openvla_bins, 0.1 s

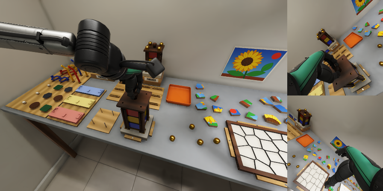R 411 -103 161, 3 73 68, 16 -68 72, 96, tips 15 -12 123, 21 106 124, 4 106 125, -13 107 122, -28 104 102. L -32 -8 391, 0 69 72, -34 68 -65, 14, tips 15 -32 124, 23 -62 125, 5 -60 125, -10 -42 56, -22 -42 51. Base. Head 9 33. Camera 462, -3 -73 -68

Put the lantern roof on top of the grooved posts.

128 128 128 128 128 128 255 128 128 128 128 128 128 128 128 128 128 128 128 128 128 128 128 129 130 128 128 128 0 128 128 128 128 128 128 128 128 128 128 128 128 128 128 128 128 128 128 128 128
